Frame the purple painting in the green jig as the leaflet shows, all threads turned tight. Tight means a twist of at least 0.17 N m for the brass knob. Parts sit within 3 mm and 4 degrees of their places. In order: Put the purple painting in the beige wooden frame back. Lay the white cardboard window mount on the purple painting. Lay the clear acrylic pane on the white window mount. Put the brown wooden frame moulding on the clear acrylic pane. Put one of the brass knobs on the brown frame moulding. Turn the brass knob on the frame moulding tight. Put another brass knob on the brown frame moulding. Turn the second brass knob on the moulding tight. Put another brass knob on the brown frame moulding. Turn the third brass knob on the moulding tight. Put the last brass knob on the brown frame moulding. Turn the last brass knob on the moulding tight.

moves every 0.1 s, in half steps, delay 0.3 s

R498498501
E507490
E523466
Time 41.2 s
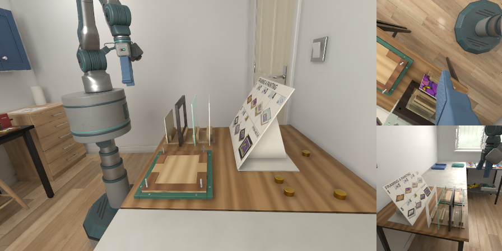C519 R437517443499600501478499597090e388389494

E546433
E569400
E585377
E591369
E584379
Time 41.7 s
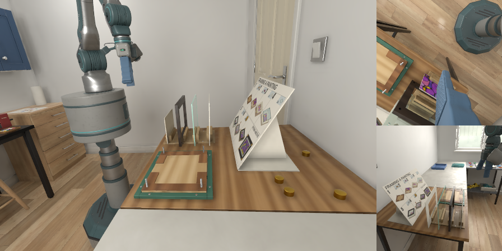C519 R437517443499600501478499597090e389389493

E566404
E541440
hold
hold
hold
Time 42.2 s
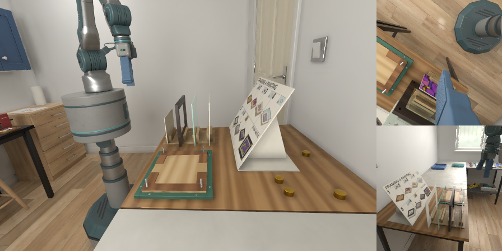C519 R437517443499600501478499597090e388389493

hold
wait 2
B500499499
B499492493
B498480480
B496465466
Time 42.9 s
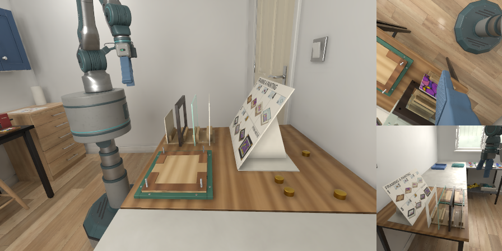C519 R437517443499600501478499597090e389389493

B494453454
B493444446
B492439441
B492438440
B492442443
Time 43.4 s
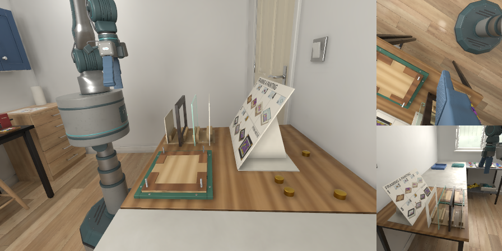C519 R428517414499600501490499600090e386389470

B493450451
B495461462
B497475476
B499489490
hold
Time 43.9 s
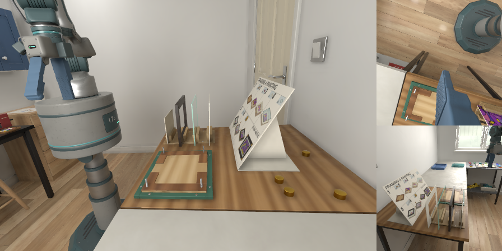C519 R408518374500600501509499600090e378389438

hold
hold
hold
hold
hold
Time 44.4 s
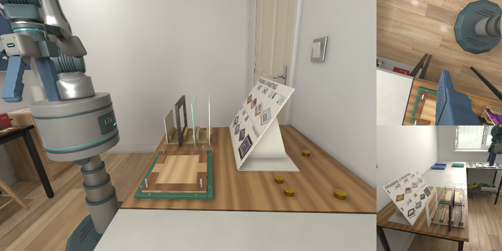C519 R406517371500600501511499599090e377389435

R500498504500500500497
R507500511500504500500
R520504522500510500488
R539510540502520502500
R557516559503530504487
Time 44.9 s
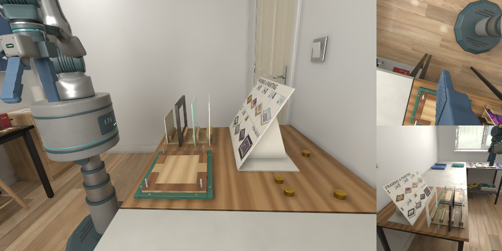C519 R407518371499600501512499599087e378389434

R571522576503538504500
R580526587501542504487
R581526591501544504500
R579528595502544504487
R576528598499544503500
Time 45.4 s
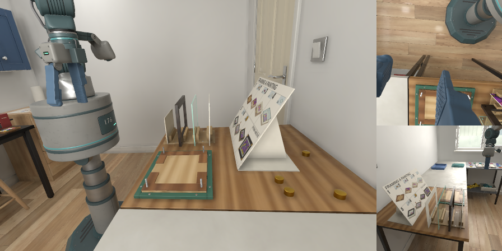C519 R423523386496600503539499592054e385390438

R573528601499546503488
R571528604498546501500
R569530604497546500493
R565528606496546499500
R563528607497548498500
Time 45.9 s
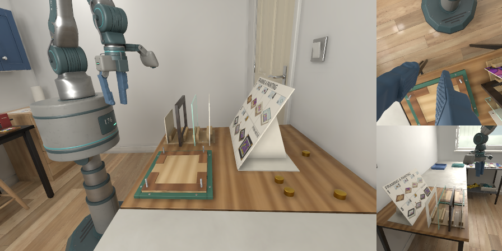C519 R442531411492600503573504568030e398392443

R560528609497548498500
R559528609496548495500
R556526612497550492500
R554524611497550491500
R549520600498546491500
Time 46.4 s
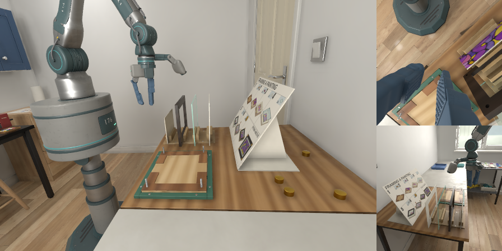C519 R459539438492600501595507531024e411396454

R541516586499540492500
R528512562502530492500
R517506540502518494500
R507500518502508496500
R503498506
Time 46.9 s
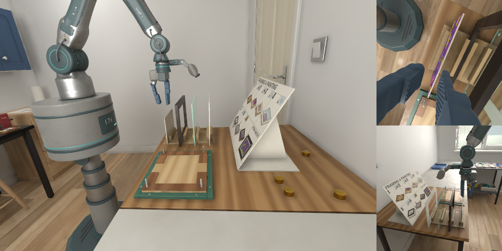C519 R470544462498600499600502494024e419400465

hold
hold
hold
hold
R496496498
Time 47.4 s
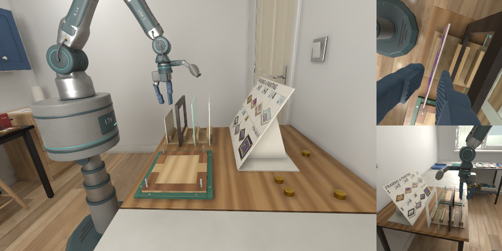C519 R472545464500600500599500490024e420400466

hold
hold
hold
R497510488
R496524474
R494540458500502502500
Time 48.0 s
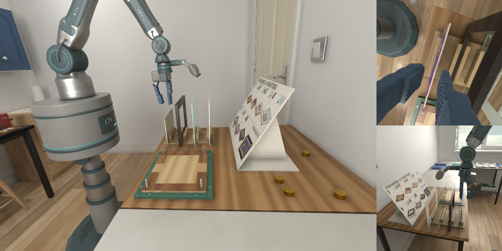C519 R471544464500600500600500490024e419400466

R493550450
R494550460
R494544477
R493536493
R492530499
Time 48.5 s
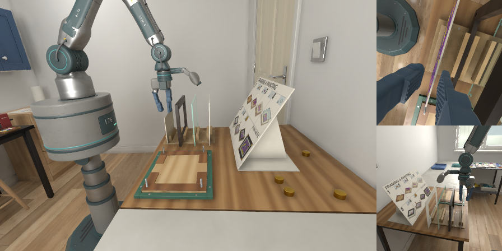C519 R470555454499600500599501489024e427406460

R494518501
R494510501
hold
R496500502
hold
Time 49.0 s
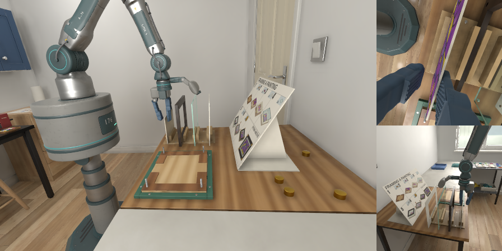C519 R469562453499600500599501489024e432410459

R498498500500500500476
hold
hold
hold
hold
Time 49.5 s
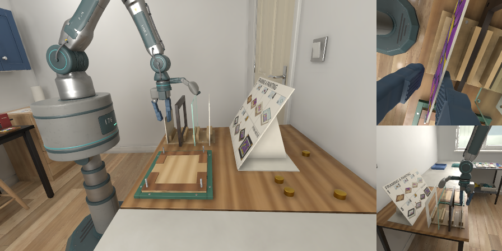C519 R469562453499600500599501489012e432410459

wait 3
R498490500
R496480500
R496462498
R495450494502498504500
R496440478503496512500
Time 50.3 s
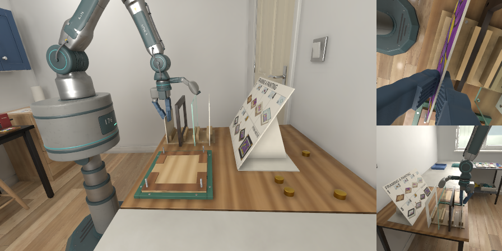C519 R469561453499600500599501489002e430409459

R494440460504494522500
R498444432505494532500
R499452408507494538500
R500460386505496538500
R503470374500500536500
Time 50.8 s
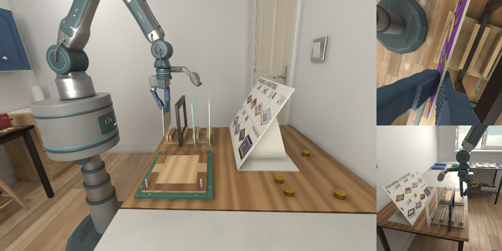C519 R468547446485599503599515493002e425405455

R509484367496504532500
R516498367494506526500
R523516372493506519500
R528532381493504513500
R532550394
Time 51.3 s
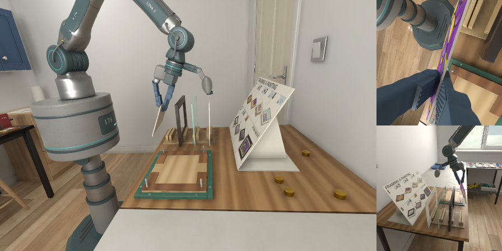C519 R471541414457590505590544493002e434419438

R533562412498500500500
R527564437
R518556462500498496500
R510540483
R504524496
